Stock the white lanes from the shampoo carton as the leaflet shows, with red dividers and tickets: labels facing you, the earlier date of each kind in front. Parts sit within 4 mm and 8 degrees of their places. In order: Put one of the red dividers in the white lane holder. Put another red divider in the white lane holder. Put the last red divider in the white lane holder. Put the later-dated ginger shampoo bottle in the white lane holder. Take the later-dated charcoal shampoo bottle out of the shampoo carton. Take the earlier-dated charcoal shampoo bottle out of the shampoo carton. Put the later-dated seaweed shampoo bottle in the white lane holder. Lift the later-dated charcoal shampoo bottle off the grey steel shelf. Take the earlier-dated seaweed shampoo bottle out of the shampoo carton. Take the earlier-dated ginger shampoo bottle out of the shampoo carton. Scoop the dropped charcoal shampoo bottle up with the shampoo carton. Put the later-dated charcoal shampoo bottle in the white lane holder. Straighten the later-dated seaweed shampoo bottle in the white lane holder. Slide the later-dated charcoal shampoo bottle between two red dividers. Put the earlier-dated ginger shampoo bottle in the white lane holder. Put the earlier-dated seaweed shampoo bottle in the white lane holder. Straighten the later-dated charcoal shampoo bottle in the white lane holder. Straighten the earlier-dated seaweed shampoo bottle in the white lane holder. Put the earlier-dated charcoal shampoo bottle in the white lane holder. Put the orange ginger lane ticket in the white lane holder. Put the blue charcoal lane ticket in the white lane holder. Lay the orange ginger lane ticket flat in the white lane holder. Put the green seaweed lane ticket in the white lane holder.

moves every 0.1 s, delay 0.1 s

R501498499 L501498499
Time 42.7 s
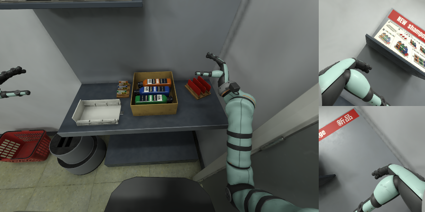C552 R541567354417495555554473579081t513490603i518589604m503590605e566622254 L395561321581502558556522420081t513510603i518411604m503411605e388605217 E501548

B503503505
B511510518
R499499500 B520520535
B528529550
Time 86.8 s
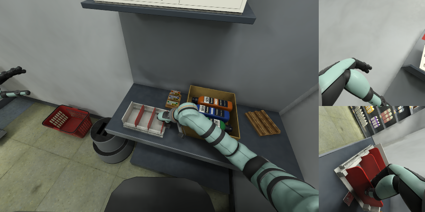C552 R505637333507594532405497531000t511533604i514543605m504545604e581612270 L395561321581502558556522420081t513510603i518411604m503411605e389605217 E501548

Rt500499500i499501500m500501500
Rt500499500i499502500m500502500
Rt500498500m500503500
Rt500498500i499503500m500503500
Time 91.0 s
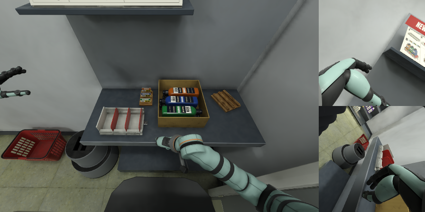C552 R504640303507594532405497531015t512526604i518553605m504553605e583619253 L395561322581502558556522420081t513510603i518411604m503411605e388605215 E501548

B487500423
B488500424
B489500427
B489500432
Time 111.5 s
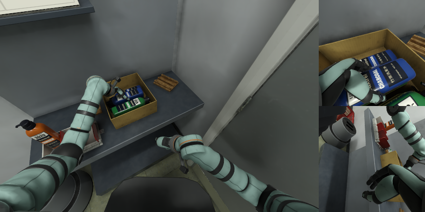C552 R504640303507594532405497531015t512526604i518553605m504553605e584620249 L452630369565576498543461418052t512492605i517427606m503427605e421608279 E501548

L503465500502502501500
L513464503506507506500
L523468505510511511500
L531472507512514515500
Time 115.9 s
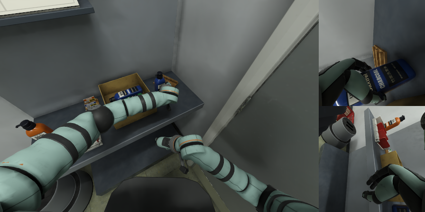C552 R504640303507594532405497531015t512526604i518553605m504553605e584620249 L499626380438560551436499423052t513492605i518428606m503428605e449584302 E501548

L500497499t500501500i500499500m500499500
Li500499500
hold
Lt500484499i500508500m500505499
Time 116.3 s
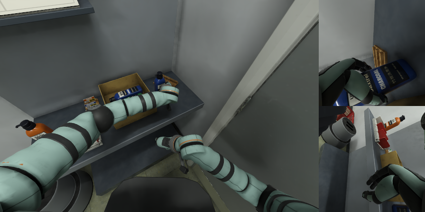C552 R504640303507594532405497531015t512526604i518553605m504553605e584620249 L499626380438560551436499423058t513496604i518426606m504426605e449584302 E501548

Lt500481499i500511500m500506500
L499498498t500495500i500503500m500502500
L500499498t500503500i500499500m500499500
L502498497t500504500i500498500m500498500
L505497494t500501500i499500500m500501500
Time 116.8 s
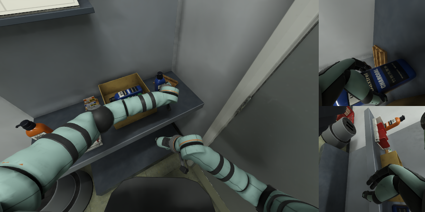C552 R504640303507594532405497531015t512526604i518553605m504553605e584620249 L499626380438560551436499423057t514495604i518426606m504426605e449584302 E501548

L511495489t500501500i500499500m500499500
L516493483500499499500t500502500i500498500m500497500
L515488474501499494500i500498500
L508483468502498487500t500503500i500498500m500497500e483514494
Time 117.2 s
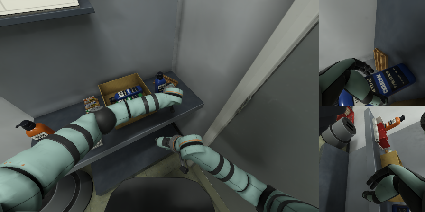C552 R504640303507594532405497531015t512526604i518553605m504553605e584620249 L504624375439561550437500423061t514498604i518424606m504425605e452585301 E501548

L490479466502495479500t499503500i500497500m500497500e468520491
L473478467502491474500e458526484
L460480477502488474500
L454484489501485474500
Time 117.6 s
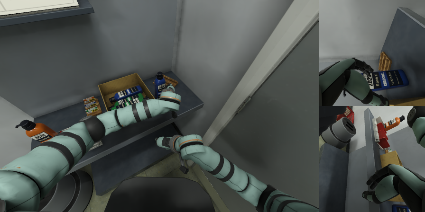C552 R504640303507594532405497531015t512526604i518553605m504553605e584620249 L502617361455575548445520419068t513501604i518421606m504421605e439594296 E501548

L452490502499483475500
L452494512497482475500e472509486
L452497519495482476500e476503490
L453499522493483476500e480501492
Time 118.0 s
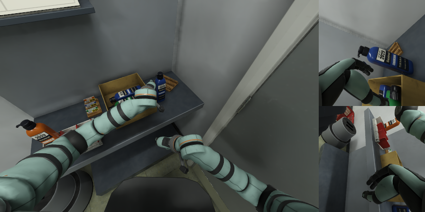C552 R504640303507594532405497531015t512526604i518553605m504553605e584620249 L482613361478589539477534409069t513502604i518420606m504420605e424601288 E501548

L455500524492484476500e483498495
L456502524491485476500e486496498
L458502523490486476500e488494500
L460502522489486476500e490493503
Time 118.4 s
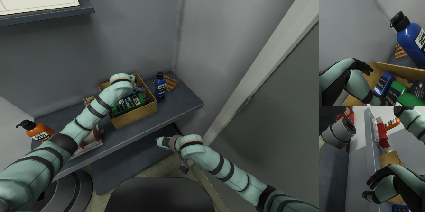C552 R504640303507594532405497531015t512526604i518553605m504553605e584620249 L463614371505597524512523403069t513502604i518420606m504420605e416601285 E501548

L462503521489486476500
L464504520489486476500
L467505518488487477500
L472506515488488479500
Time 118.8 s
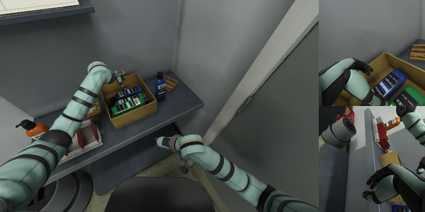C552 R504639303507594532405497531015t512526604i518553605m504553605e584620249 L447616381538592511536497407069t513502604i518420606m504420605e413597287 E501548

L481506509490490484500
L490505505492493490500
L497502501496497495500
L500499499
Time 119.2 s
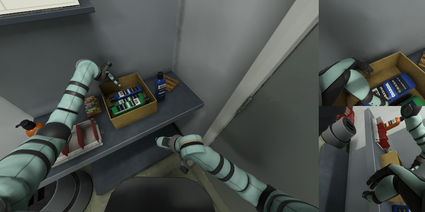C552 R504640303507594532405497531015t512526604i518553605m504553605e584620249 L439619385559580504546471416069t513502604i518420606m504420605e414593291 E501548

hold
hold
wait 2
L501498500
L502499500
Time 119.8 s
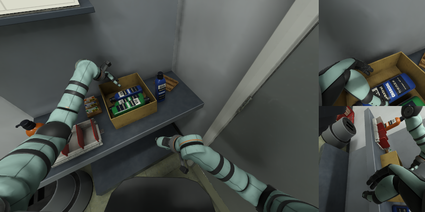C552 R504640303507594532405497531015t512526604i518553605m504553605e584620249 L438619386560580504546470416069t513502604i518420606m504420605e414593291 E501548

hold
hold
hold
L502505498501499500500
L504513497502499500500
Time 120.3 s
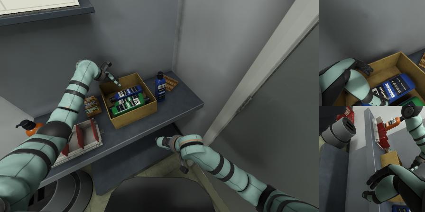C552 R504640303507594532405497531015t512526604i518553605m504553605e584620249 L439620386560580504546470416069t513502604i518420606m504420605e414593291 E501548

L507518498502499500500
L510521500
L512523501
L512523500
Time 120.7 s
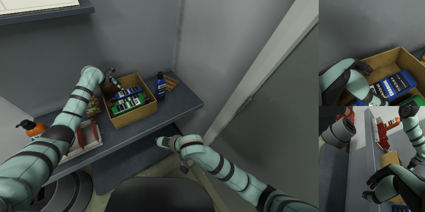C552 R504640303507594532405497531015t512526604i518553605m504553605e584620249 L442628386560579507547472416069t513502604i518420606m504420605e416596290 E501548

L512521500
L510519500t500497500i500502500m500502500
L508515500t500495500i500504500m500505500
L506510499t500495500
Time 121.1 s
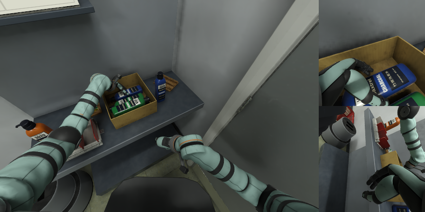C552 R504640303507594532405497531015t512526604i518553605m504553605e584620249 L446638386560580507547472416068t513501605i518421606m504421605e420598290 E501548

L503504499t500495500i500504500m500505500
Lt500495500i500504500m500505500
Lt499500500i500504500m499500500
Lt500501500i500504500
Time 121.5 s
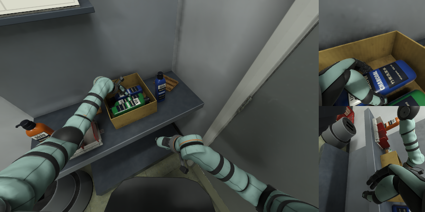C552 R504640303507594532405497531015t512526604i518553605m504553605e584620249 L448641387560580507547472416058t513497604i518427606m504425606e422598290 E501548

Li500504500
Lt500492500m500503500
Lt501474498i500513499m501509499
Lt503459491i499523496m501514498
Lt503456488i499527494m501515497
L500499499t503456487i499529493m500518496
Li499530493m500518496
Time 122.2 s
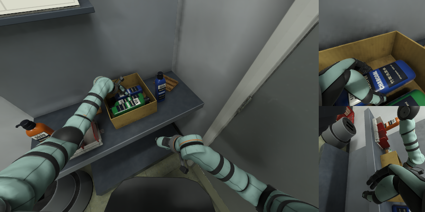C552 R504640303507594532405497531015t512526604i518553605m504553605e584620249 L448641387560579507547472416052t513492605i518429605m503427605e422598290 E501548

Lt503457486
L500494499
L500486499
L500472499
L500459498
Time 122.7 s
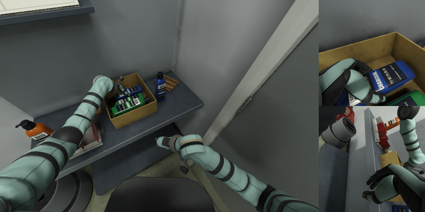C552 R504640303507594532405497531015t512526604i518553605m504553605e584620249 L448639386560580507547472416051t512492605i517430605m503427605e421598289 E501548

L499453498501501500500
L497454497503503500500
L487459492507509502500
L472464485512515506500
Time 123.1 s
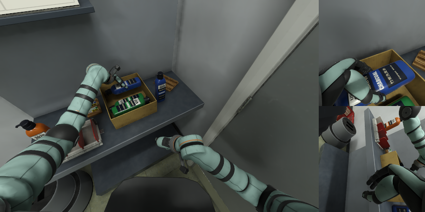C552 R504639303507594532405497531015t512526604i518553605m504553605e584620249 L447622386560580507545474415051t512492605i517430605m503427605e418596290 E501548

L460468479515519510500
L453472476516520513500
L451475474516520516500
L451476474515518518500
